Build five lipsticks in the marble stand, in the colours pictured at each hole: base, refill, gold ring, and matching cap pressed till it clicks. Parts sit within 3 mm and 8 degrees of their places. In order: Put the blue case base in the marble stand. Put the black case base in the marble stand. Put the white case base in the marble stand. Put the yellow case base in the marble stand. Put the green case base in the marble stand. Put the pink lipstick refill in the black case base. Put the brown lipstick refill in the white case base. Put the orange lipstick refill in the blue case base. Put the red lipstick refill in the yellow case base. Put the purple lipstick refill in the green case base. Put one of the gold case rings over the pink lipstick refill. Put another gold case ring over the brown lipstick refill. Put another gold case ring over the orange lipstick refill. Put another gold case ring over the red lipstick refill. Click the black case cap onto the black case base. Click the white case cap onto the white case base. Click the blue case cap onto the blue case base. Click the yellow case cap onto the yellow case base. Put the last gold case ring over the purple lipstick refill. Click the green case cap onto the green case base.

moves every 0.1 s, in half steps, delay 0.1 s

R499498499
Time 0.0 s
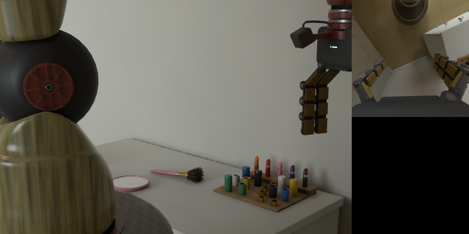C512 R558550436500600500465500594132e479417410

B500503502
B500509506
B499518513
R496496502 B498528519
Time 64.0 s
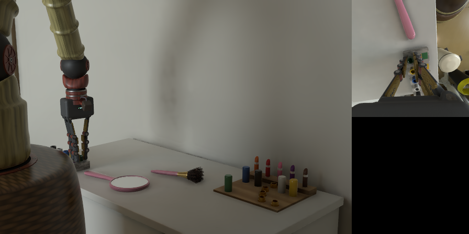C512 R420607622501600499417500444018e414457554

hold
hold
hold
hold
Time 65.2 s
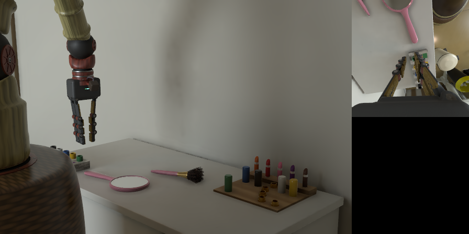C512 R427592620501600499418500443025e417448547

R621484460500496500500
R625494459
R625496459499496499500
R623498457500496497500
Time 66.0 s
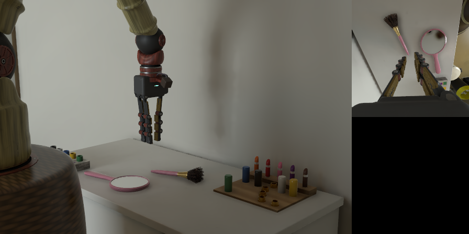C512 R481588604500600500421500438025e442446537

R625498459499494499500
R625498459499494499500
R625498459500496497500
R625498459500496497500
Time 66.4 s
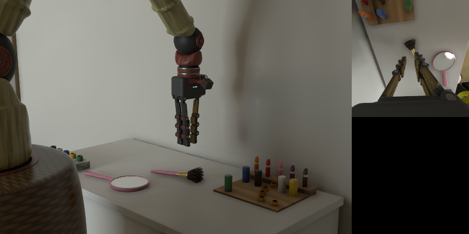C512 R508588596500600499423499436025e455449534

R625496459500496497500
R625496459500496497500
R623498457500496497500
R625498459500496497500
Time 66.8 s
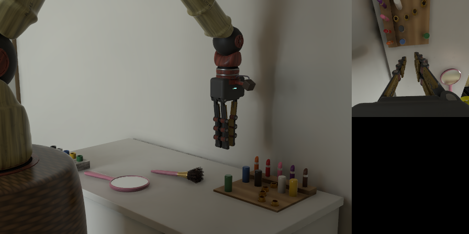C512 R534588587500600499425500434025e469456530

R621498460501496499500
R614500462
R594508468500498497500
R566520477
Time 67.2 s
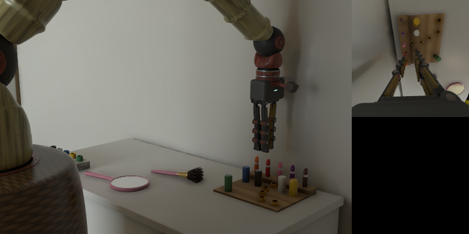C512 R560588579500600500427500432025e483466526

R536526488
R514520494
R501510499
hold
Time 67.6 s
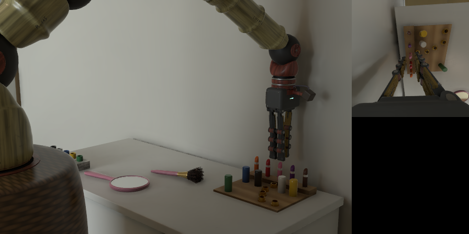C512 R567593577500600499427500431025e489473526

hold
R497498500
hold
hold
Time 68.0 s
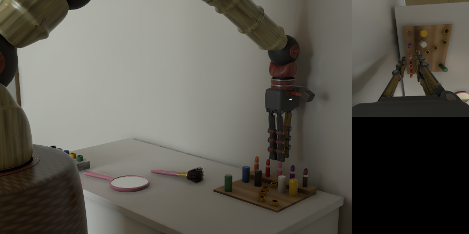C512 R567594577501600500427500431025e489474526

hold
R494496500
hold
R497496500
hold
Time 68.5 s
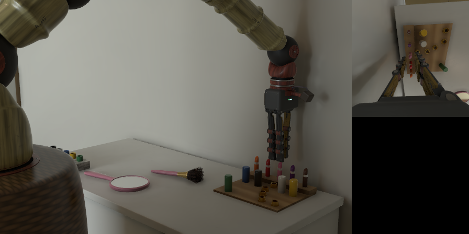C512 R567594577501600500427500431025e489473526

hold
R499502499
R500510500
R500524500
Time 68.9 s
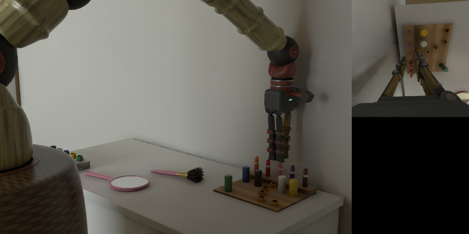C512 R567595578501600499427500431025e489474526

R500534500
R497536497
R497530497
R499518499
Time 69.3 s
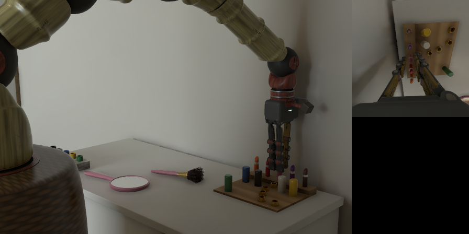C512 R567602578501600499427500431025e490478527

R499510499
hold
hold
hold
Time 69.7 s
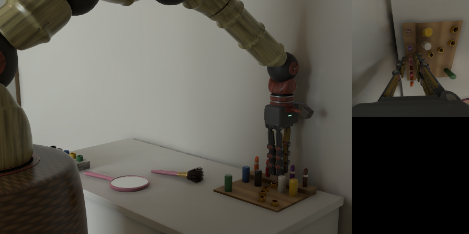C512 R567605578501600499427500431025e491480528

R497496497500500500482
hold
hold
hold
hold
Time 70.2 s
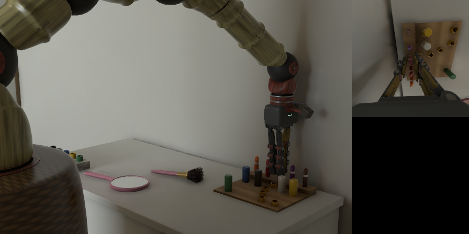C512 R567605578501600499427500431020e491480527

hold
hold
R499496499500500500496
R499490499500500500504
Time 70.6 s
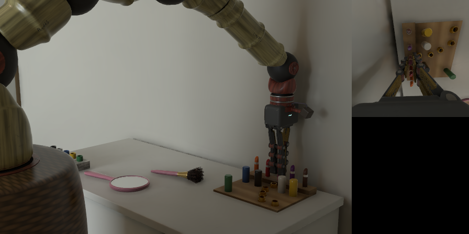C512 R567605578501600499427500431011e491480527

R499478499
R497454500
R497430500
R489420503
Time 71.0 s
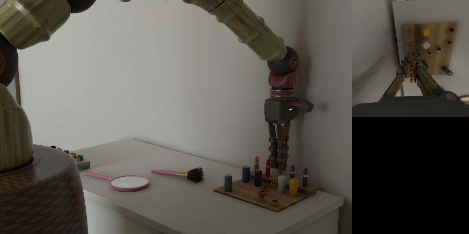C512 R567599578501600500427500431011e490478527

R469428509
R440446523
R412462538
R389476547
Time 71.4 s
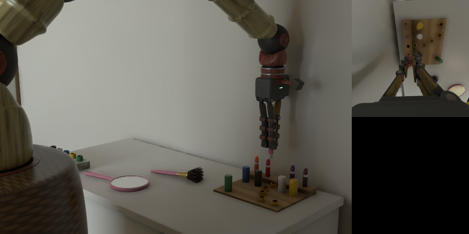C512 R558586581501600500427501432011e484467526

R380488551
R377494551
R378496550
R378496550
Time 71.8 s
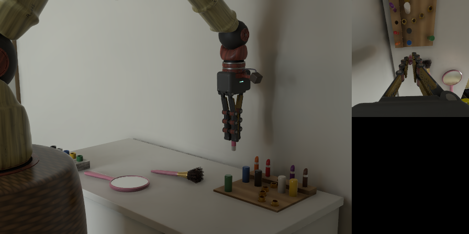C512 R536584591502600499427501431011e470457531

R378496550
R378496550
R380498548
R380498548
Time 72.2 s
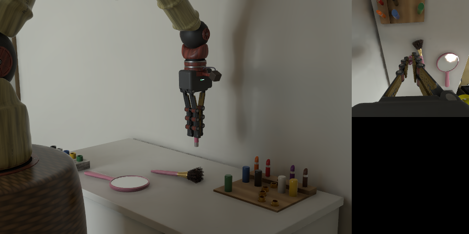C512 R507584603502600499427501431011e457451536

R378496550
R378496550
R380496551
R378496550
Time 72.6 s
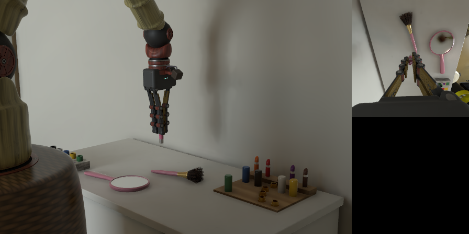C512 R481584614502600499427501431011e444448541

R378496550
R380496548
R381496550
R380496551
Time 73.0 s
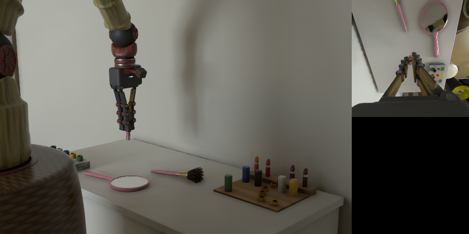C512 R455584625502600499427501431011e431448546

R378496550
R378496550
R380496548
R380498548
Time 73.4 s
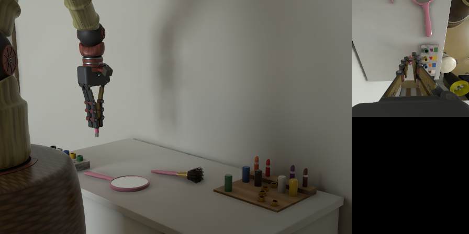C512 R433583635502600499427501431011e419451552

R380498548
R384504547
R391514545
R410528536
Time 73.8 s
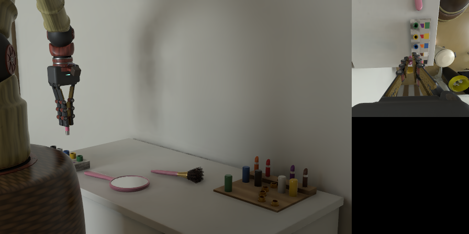C512 R404585647502600499427501432011e406456558

R441538521
R471534511503500503500
R492522503
R500510497
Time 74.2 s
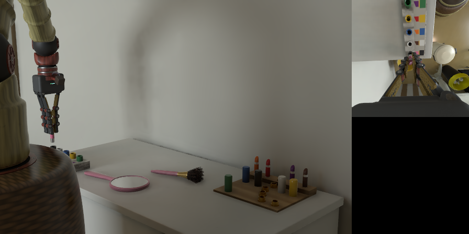C512 R393593652501600499427500432011e399465564

hold
R500498497
hold
hold
